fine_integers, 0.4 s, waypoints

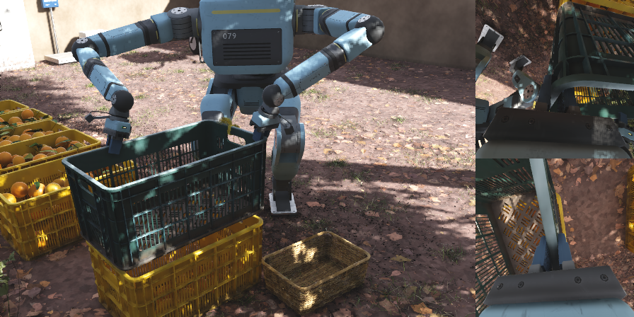R 625 -449 564, 31 -22 -92, -71 -70 -7, 15. L 542 63 575, -21 -29 -93, 70 -71 6, 14. Camera 2185 125 1149, -93 -8 -37, -7 100 -3
62458,-44903,56394,27569,-11825,5864,1453,54198,6281,57460,27063,10892,-4588,1441

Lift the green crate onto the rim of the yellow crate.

62355,-44796,55434,27746,-11862,6070,0,54310,6382,56390,26969,10776,-4348,0
